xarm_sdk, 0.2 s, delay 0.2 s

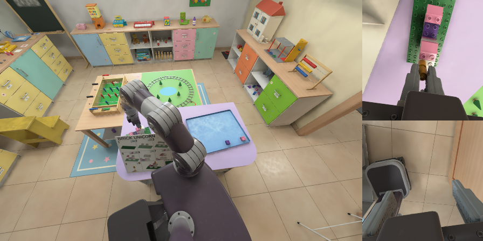R 321 -431 1032, 0 0 -100, 0 -100 0, 94. L -113 619 927, 0 0 -100, 2 100 0, 14. Base. Head 65 56. Camera -30 66 1675, 24 51 -83, 91 -42 0
right.set_servo_cartesian([321.1, -431.3, 1032.3, 180.0, 0.0, 0.0])
right.set_gripper_position(850)
left.set_servo_cartesian([-112.7, 618.5, 926.5, 179.8, -0.1, 179.1])
left.set_gripper_position(130)
base.move(0.0, 0.0, 0.0)
head.move(65.0, 55.9)

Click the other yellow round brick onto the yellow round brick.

right.set_servo_cartesian([321.1, -432.2, 1031.7, 180.0, 0.0, 0.0])
left.set_servo_cartesian([-112.3, 617.8, 914.4, 179.7, -0.1, 179.1])
left.set_gripper_position(0)
base.move(0.0, -0.1, 0.0)
